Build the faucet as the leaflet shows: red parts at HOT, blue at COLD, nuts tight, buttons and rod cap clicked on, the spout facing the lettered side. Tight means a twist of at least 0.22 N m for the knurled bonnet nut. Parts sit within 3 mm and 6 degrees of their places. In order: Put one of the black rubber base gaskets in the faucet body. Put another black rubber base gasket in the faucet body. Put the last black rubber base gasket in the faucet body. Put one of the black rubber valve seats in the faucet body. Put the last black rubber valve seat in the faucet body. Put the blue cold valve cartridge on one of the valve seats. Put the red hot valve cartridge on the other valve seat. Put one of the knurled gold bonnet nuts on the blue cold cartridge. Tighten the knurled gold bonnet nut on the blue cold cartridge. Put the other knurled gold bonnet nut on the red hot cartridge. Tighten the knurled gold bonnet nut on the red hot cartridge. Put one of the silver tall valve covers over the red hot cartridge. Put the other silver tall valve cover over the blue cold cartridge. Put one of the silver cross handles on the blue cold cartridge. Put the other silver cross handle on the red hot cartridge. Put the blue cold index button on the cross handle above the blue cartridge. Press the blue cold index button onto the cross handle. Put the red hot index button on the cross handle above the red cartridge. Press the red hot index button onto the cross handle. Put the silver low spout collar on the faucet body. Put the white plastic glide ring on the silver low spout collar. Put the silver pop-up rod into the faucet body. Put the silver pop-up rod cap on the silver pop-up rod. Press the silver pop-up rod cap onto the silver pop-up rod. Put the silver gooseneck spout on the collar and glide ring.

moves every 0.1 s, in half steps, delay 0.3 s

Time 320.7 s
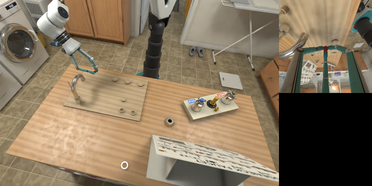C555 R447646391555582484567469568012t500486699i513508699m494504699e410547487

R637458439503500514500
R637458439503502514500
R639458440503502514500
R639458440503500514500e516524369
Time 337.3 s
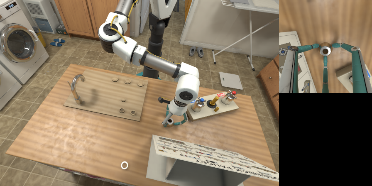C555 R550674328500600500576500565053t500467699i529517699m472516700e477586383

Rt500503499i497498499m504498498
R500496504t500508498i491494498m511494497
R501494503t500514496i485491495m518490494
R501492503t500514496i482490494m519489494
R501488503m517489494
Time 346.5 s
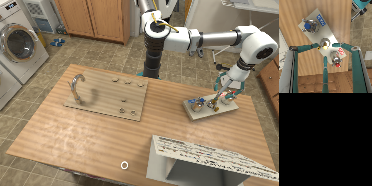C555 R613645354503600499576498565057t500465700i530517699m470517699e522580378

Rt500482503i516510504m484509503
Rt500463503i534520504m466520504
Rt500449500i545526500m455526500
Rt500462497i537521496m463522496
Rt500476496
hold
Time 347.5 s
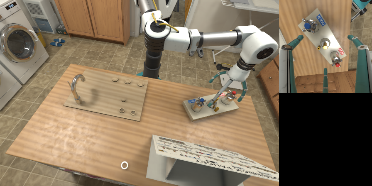C555 R613645354503600499576498565175t500404700i583547700m417548699e522579378

R501458503500500504500t500512500i490494500m511494500
R501454503502500505500t500512500i490494500m510494500
R501462503t500512500i490494500m510494500
Rt500512500i490494500m510494500
Rt500512500i490494500m510494500
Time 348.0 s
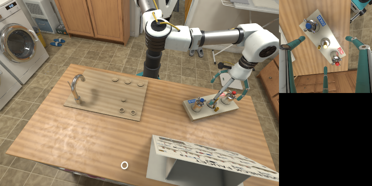C555 R613642353502600499576499565158t500414700i573543700m427543699e523578378

Rt500512500i490494500m510494500
Rt500512500i490494500m511494500
Rt500512500i490494500m511494500
Rt500512500i490494500m511494500 B500499501
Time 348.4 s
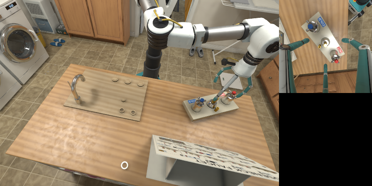C555 R613638353500600500576500565128t500430700i561535700m439536699e525576378

Rt500512500i490494500m510494500 B501498509
Rt500512500i490494500m510494500 B502497525
R501498503t500512490i490494495m510494492 B503496544
R503498503499500502500t500512479i489494485m510494483 B504495558
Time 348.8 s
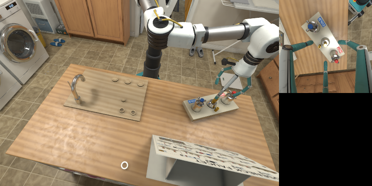C555 R613638353500600500576500565098t500446700i549528700m452528699e525576378

Rt500512470i490494476m510494474 B505494563
Rt500510478i490495474m509494476 B505494561
Rt500501500i499500499m501499499 B504495551
Rt500503499i496498498m504498498 B503497535
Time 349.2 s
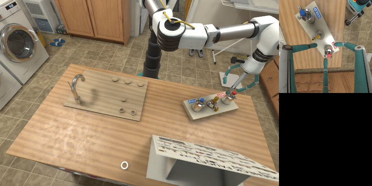C555 R628638360500600500569499573064t500462689i534519694m467519691e538576375

Rt500502497i498499494m502499496 B502498518
Rt500502493i498499489m502499491 B502497515
Rt500500497i500500493m500500495 B503493527
Ri500500499 B505488545
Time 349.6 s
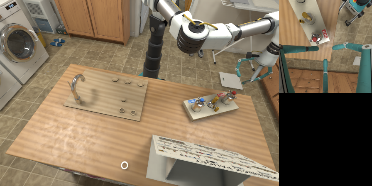C555 R648638371500600500558500582050t500469675i528516679m473515677e556575373

Rt500501500 B506485558
B507483563
B507484560
B506487551
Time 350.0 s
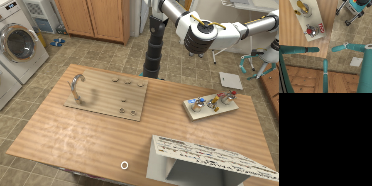C555 R656637377500600500551500586043t500472667i524514667m476514667e565575371

B504492534
B502497515
hold
hold
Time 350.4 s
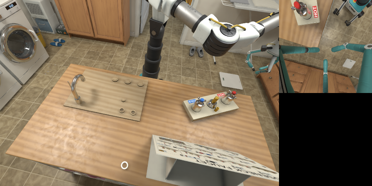C555 R673638390500600500536500593042t500473667i524514668m476514667e583575370

hold
hold
hold
hold
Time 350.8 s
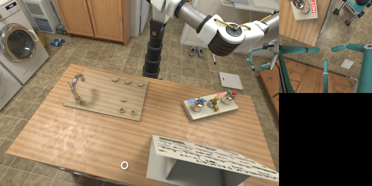C555 R675638394500600500533500594042t500473667i524514668m476514667e587575371

hold
hold
R482486491
R461476479500502500500
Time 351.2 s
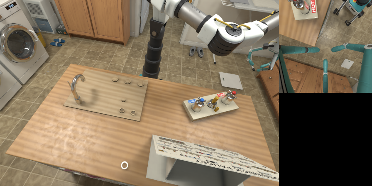C555 R675638394500600500534500594042t500473667i524514668m476514667e587575371

R429470456500506500500
R403470439500508500500
R386474428500508500500
R377474423500508500500
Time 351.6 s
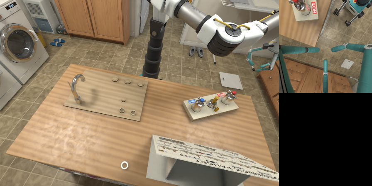C555 R673636392500600500534500594042t500473667i524514668m476514667e585575369

R376474422500508500500
R376472422499508502500e377480440
R377474423501508503500
R377474425501508503500
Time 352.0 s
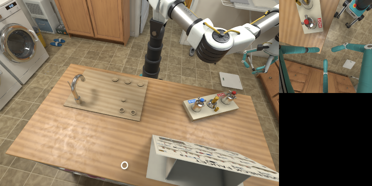C555 R657632381501600500538500593042t500473667i524514668m476514667e569575358

R377474425501508503500
R376472422499508502500
R376474422499508502500
R376474422499508502500
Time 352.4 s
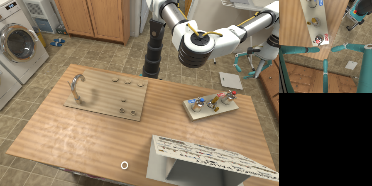C555 R637628369501600500542500591042t500473667i524514668m476514667e549572348

R377474423500508500500
R377472423500508500500
R377472423500508500500
R376474422501508503500
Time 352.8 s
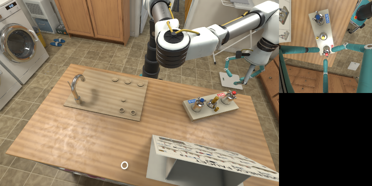C555 R617625356500600500546500589042t500473667i524514668m476514667e527568345

R376474422501508503500
R376474422499508502500
R376472422499508502500
R376472422499508502500
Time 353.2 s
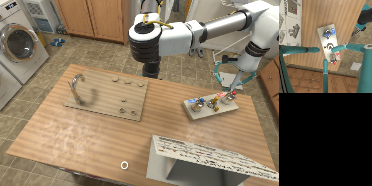C555 R598621343501600500550500587042t500473667i524514668m476514667e506564345

R377472423500510500500
R377474423500508500500
R376474422500508500500
R375474424499508502500
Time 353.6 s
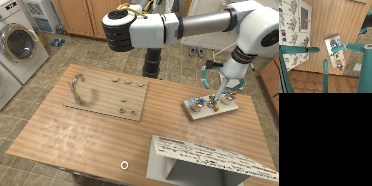C555 R578617330500600500554500584042t500473667i524514668m476514667e489558350

R376472422499508502500e436480538
R377472423497508501500e449486532
R377472423498508499500
R376474422500510500500
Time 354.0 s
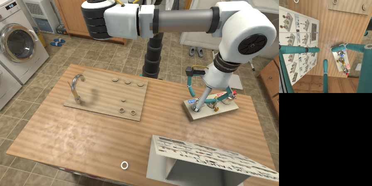C555 R558613317500600501557499582042t500473667i524514668m476514667e475552357

R376474422499510502500
R376474422499508502500
R377474423497508501500
R376474422497508501500
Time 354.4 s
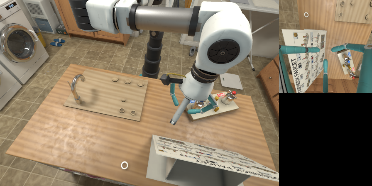C555 R538609304501600500561499579042t500473667i524514668m476514667e467550362

R375474424497508501500
R377478425499508502500e512508490
R385494430499508502500
R398516437
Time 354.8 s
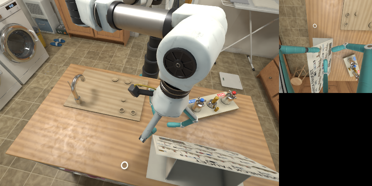C555 R518606291501600501565499576042t500473667i524514668m476514667e463548365

R425550454499504502500
R452574473497504501500
R478592490
R492598499
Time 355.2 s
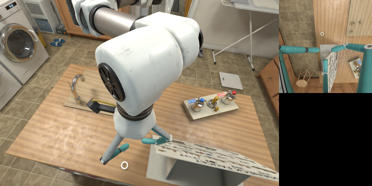C555 R499605279501600501568499573042t500473667i524514668m476514667e465549364

R497600503
R500600504
R500600504
R500600504
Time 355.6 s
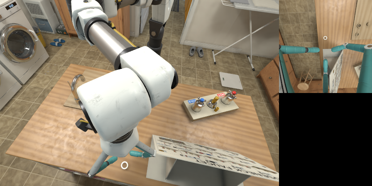C555 R493618275500600500569500572042t500473667i524514668m476514667e464549364

R500600504
R501600503
R499600504
R500600504
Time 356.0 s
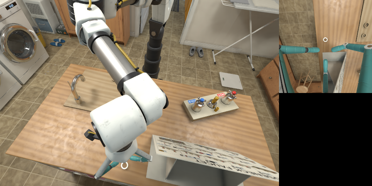C555 R493635275500600500569500572042t500473667i524514668m476514667e465550364

R500600504
R500598504
R501586503
R499570504
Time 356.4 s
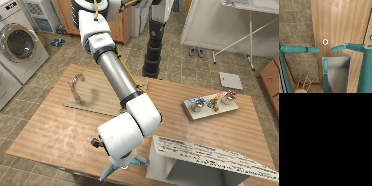C555 R493651275500600500569500572042t500473667i524514668m476514667e468552361

R499544504
hold
R500506504
hold
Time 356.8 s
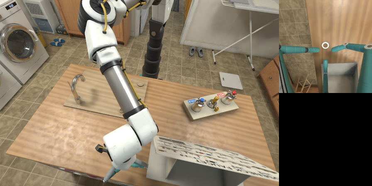C555 R493667275500600500569500572042t500473667i524514668m476514667e472555358

hold
R500496504
hold
hold
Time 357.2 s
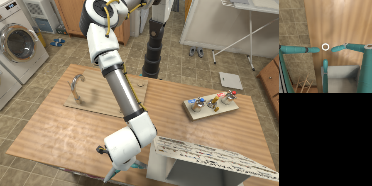C555 R493670275500600500569500572042t500473667i524514668m476514667e474555357

hold
hold
R502496507
hold
R502496507
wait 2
R496516505
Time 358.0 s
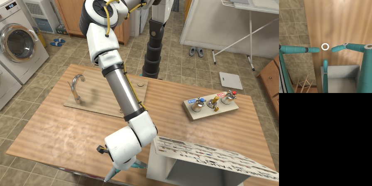C555 R493670275500600500569500572042t500473667i524514668m476514667e473555357

R493538506
R493554506
R498558506
R500550504
R500538504
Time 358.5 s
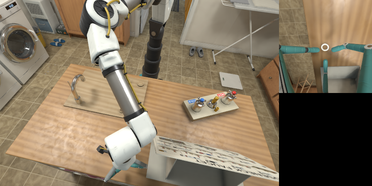C555 R493672275500600500569500572042t500473667i524514668m476514667e474556357

R500522504
hold
hold
hold
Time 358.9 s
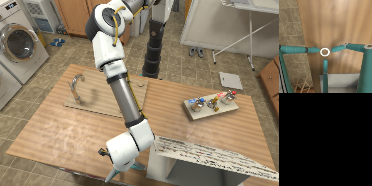C555 R493681275500600500569500572042t500473667i524514668m476514667e478559355

Rt500504500i496497500m504498500
hold
Rt500504500i496497500m504498500
Rt500504501i495498500m504497500
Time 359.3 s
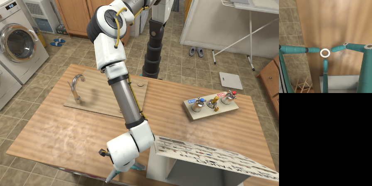C555 R493682275500600500569500572042t500473667i524514668m476514667e479560354

Rt500504501i495498500m504497500
Rt500504501i496498500m504498500
Rt500501500i499499499m501500499
R502498507t500503498i496497497m504498497
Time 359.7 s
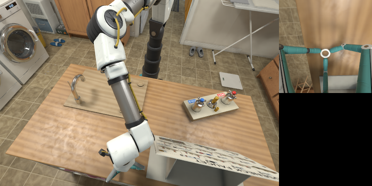C555 R492682275500600500569500572029t500479667i518510668m482511667e479560354

R502494507i495497497m505497497
R500488506t500504498
R500478504
R499470504
R500462504i496498498
R500454504
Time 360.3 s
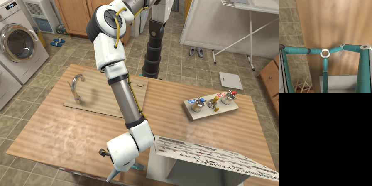C555 R493682275500600500569500572025t500481666i516509667m483509666e479559354

R500458504
hold
hold
hold
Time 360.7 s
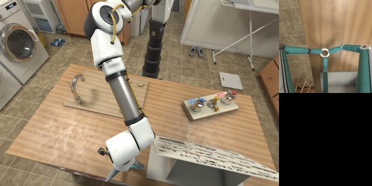C555 R493677275500600500569500572024t500482666i516509667m484509666e476557356

hold
R504482527e482500508
R508466552
R514446587
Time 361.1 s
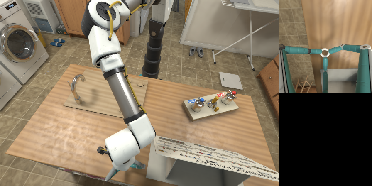C555 R493674275500600500569500572024t500482666i516509667m484509666e475556357

R516430609
R520424621
R521422619
R516434603
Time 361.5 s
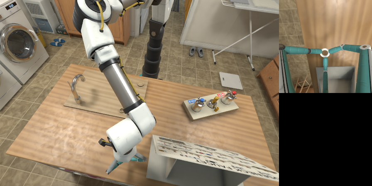C555 R494669283500600500569500572024t500482666i516509667m484509666e468553361

R513448578
R507470548
R506484524
hold
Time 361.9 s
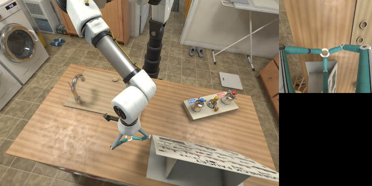C555 R497657301500600499569501572024t500482666i516509667m484509666e455543373

hold
hold
hold
hold
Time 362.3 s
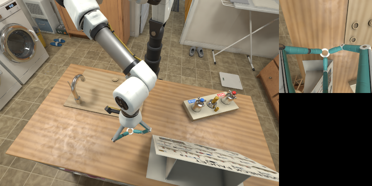C555 R498655305500600500569500572024t500482666i516509667m484509666e453541376

hold
R502500501
hold
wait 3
B499504497
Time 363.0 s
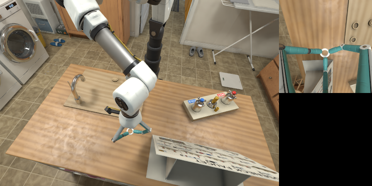C555 R498655305500600500569500572024t500482666i516509667m484509666e453541376

B498514488
B495529476
B493544464
B492555455
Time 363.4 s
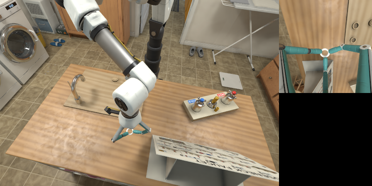C555 R497656305500600500570500572024t500482666i516509667m484509666e453541376

B492561449
B491561449
B491556453
R498504495 B493545460
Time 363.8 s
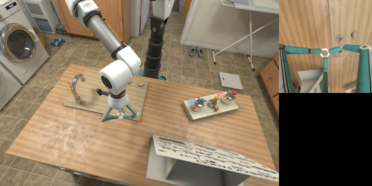C555 R484655329500600500577500564024t500482666i516509667m484509666e447540401

B495532470
B497517483
hold
hold
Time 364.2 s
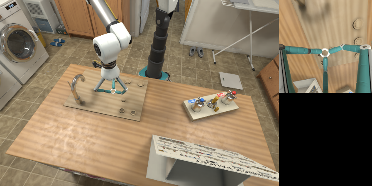C555 R473654360500600499584501554024t500482666i516509667m484509666e445541436

hold
hold
hold
R510488508 B500500500
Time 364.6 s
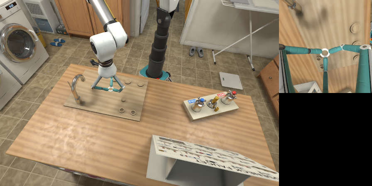C555 R470656362500600500585500552024t500482666i516509667m484509666e445542441

R526484506
R545482500
R580482499
R610484497
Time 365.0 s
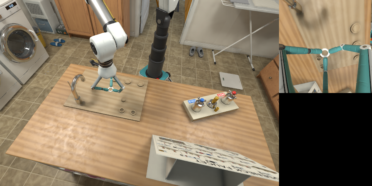C555 R470655362500600500585500552024t500482666i516509667m484509666e445541442

R634488498500498500500
R643490497
R647490496
R646490498499498502500
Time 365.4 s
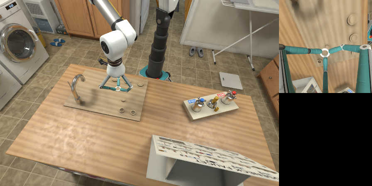C555 R483653361500600500585500552024t500482666i516509667m484509666e446541439

R646490498
R646490498
R646490498498498499500
R646490498
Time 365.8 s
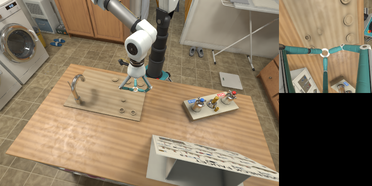C555 R506651360499600500585501553024t500481666i516509667m484509666e451545430

R644490498
R644488498498498499500
R644488498
R646490500
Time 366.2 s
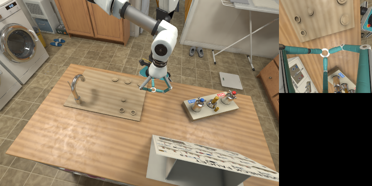C555 R529650359499600499584501554024t500481666i516509667m484509666e460552419

R646490498e602550436
R644490498497498501500e609542439
R644488498t500503498i497497499m504498499e613538445
R644488500
